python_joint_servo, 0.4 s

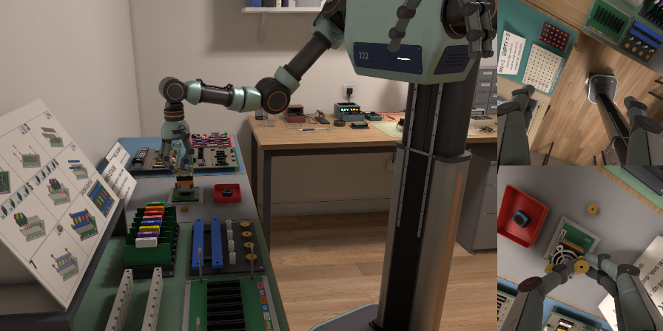R joints 32 16 69 14 -102 -15, 574 -364 111, 0 0 -100, 99 16 0, 12, tips 0 -15 145, 12 15 147, -12 14 146. L joints -2 146 113 -36 69 -77, 411 362 495, 0 0 -100, 0 -100 0, 126, tips 0 75 145, 12 -74 147, -12 -74 147. Torso joints 806. Base. Camera 948 782 526, -45 -83 -33, -88 48 0
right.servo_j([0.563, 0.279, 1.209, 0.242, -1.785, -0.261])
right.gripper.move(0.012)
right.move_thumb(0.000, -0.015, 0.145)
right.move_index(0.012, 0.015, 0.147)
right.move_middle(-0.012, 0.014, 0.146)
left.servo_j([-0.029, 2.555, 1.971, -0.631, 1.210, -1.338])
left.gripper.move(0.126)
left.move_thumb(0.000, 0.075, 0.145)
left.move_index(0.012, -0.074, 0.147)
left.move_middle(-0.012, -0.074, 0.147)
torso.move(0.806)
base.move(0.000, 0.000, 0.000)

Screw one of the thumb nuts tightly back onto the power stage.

right.servo_j([0.569, 0.275, 1.199, 0.240, -1.781, 0.689])
right.gripper.move(0.000)
right.move_thumb(0.000, -0.005, 0.141)
right.move_index(0.012, 0.006, 0.144)
right.move_middle(-0.012, 0.008, 0.144)
left.servo_j([-0.031, 2.555, 1.970, -0.631, 1.210, -1.339])
